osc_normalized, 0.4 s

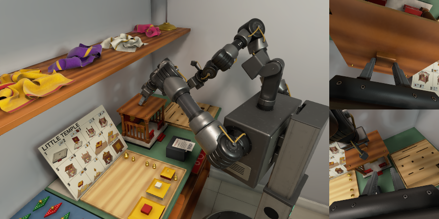R 505 -47 349, 70 8 -71, 11 -99 0, 34. L 714 89 246, 48 16 -86, -32 95 0, 45. Base. Camera -200 847 884, 60 -62 -51, -72 -69 0

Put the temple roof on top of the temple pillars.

[0.000, 0.000, 0.000, 0.000, 0.000, 0.000, 0.38, 0.003, 0.002, -0.031, 0.000, 0.000, 0.000, 0.35, 0.000, 0.000, 0.000]
